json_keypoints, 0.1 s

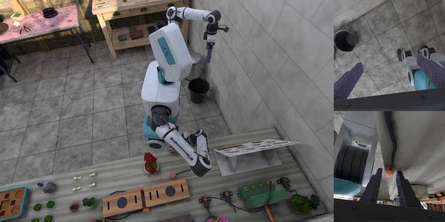R 103 -224 20, -75 -17 -64, 21 -98 0, 34. L 309 314 441, 0 0 -100, 0 -100 0, 128. Base. Camera 202 -734 1273, -12 55 -83, 99 12 -6
{"right": {"points": [192.5, -204.5, 97.2, 97.0, -198.3, 20.1, 108.4, -250.6, 20.3]}, "left": {"points": [308.9, 314.0, 561.3, 308.9, 240.0, 441.3, 308.8, 388.0, 441.2]}, "base": [0.0, 0.0, 0.000]}

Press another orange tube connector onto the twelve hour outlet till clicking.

{"right": {"points": [192.0, -205.1, 95.1, 96.6, -198.9, 17.8, 108.1, -251.2, 18.0]}, "left": {"points": [308.9, 314.1, 561.3, 308.9, 240.1, 441.3, 308.9, 388.1, 441.3]}}
